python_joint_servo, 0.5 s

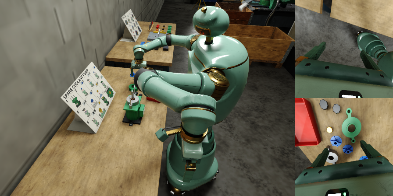R joints 76 56 -78 103 -136 104 107, 476 -297 113, 1 0 -100, 100 -6 1, 100. L joints 111 14 68 109 25 129 5, 205 580 360, 0 0 -100, 0 -100 0, 110. Torso joints 318. Base. Camera 299 899 853, 7 -78 -63, -99 -10 2
right.servo_j([1.323, 0.975, -1.368, 1.797, -2.382, 1.811, 1.868])
right.gripper.move(0.100)
left.servo_j([1.936, 0.246, 1.185, 1.910, 0.430, 2.259, 0.092])
left.gripper.move(0.110)
torso.move(0.318)
base.move(0.000, 0.000, 0.000)

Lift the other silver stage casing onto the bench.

right.servo_j([1.505, 0.689, -1.367, 1.846, -2.411, 2.074, 2.057])
